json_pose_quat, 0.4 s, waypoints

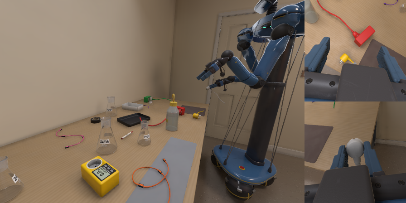R 356 -200 193, 90 0 -43, 0 -100 -1, 33. L 614 300 298, 71 0 -71, 0 -100 0, 94. Base. Camera 887 1251 324, 7 -97 -22, -100 -8 4
{"right": {"position": [0.356, -0.200, 0.193], "rotation": [0.001, -0.844, 0.002, -0.536], "gripper": 0.033}, "left": {"position": [0.614, 0.300, 0.298], "rotation": [0.001, 0.924, 0.002, 0.383], "gripper": 0.094}, "base": [0.000, 0.000, 0.000]}

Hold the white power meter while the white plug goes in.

{"right": {"rotation": [0.002, -0.844, 0.002, -0.536], "gripper": 0.000}, "base": [0.009, 0.112, -0.111]}
